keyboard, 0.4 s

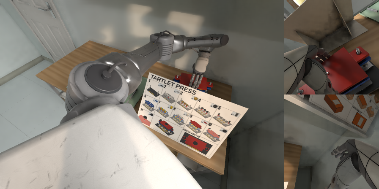R 459 109 166, 0 100 0, 84 0 54, 104, tips 9 -10 133, 25 112 135, 7 113 135, -11 113 131. L 325 554 541, 0 100 -1, 32 1 95, 104, tips 10 3 135, 25 -120 129, 7 -120 131, -11 -120 129. Base. Head 58 53. Camera 652, 0 80 60, 100 0 0

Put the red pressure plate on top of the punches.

L> f1 thumb -2 18 -7 index 0 -12 -9 middle 0 -11 -7 ring 0 -9 -5
